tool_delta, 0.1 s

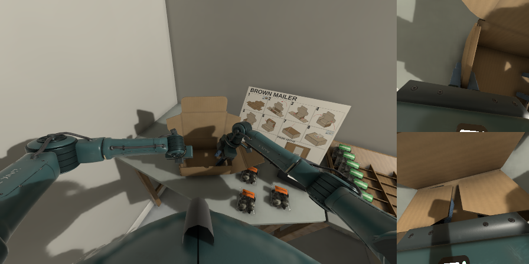R 96 543 389, -37 93 -1, 3 0 -100, 45. L -81 532 390, -1 91 42, 100 -2 5, 10. Base. Head 0 43. Camera 561, 0 68 73, 100 0 0

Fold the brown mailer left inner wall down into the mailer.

R502501507499500500499 L499500502500500500491 B500500500
